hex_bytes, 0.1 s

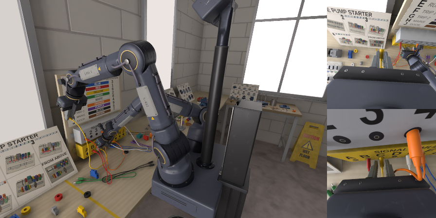R -402 604 934, -50 81 30, 51 0 86, 21. L -439 294 711, -44 86 25, 50 0 87, 11. Base. Camera 679, 1 32 95, 100 -4 0

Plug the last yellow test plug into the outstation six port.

7FF8087FE800800800C38800800800800800800FFF800800800
